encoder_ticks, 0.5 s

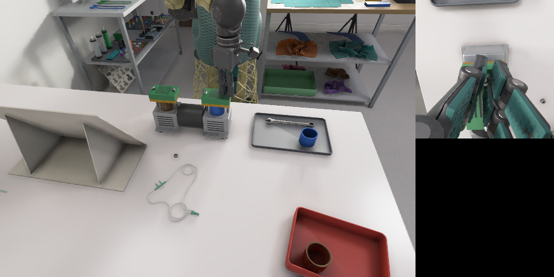R joints 136 6 43 88 144 64 162, 760 71 178, 0 0 -100, 92 -40 0, 8. Torso joints 434. Base. Camera 1402 114 603, -69 -13 -71, -13 99 -5
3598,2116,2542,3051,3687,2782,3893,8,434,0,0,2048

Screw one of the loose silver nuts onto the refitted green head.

3600,2119,2545,3051,3684,2784,3881,20,434,0,0,2048
